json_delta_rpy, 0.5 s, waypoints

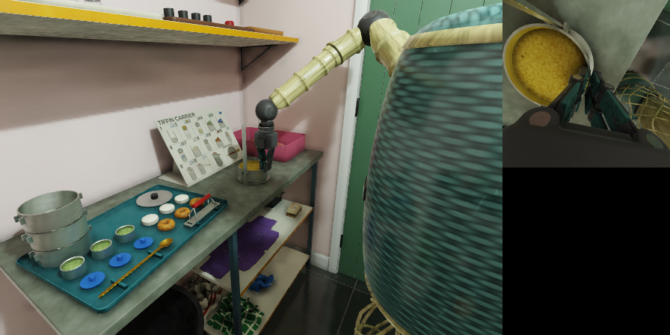R 599 -437 67, 2 0 -100, -100 8 -2, 7. Base. Camera 192 504 471, 42 -83 -37, -90 -44 -3

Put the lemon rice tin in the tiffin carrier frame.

{"arm": {"position": {"x": -0.8, "y": -0.4, "z": -1.5}, "grip": 0.18}, "base": {"forward": 0.1, "left": 0.0, "turn_left": 0.0}}
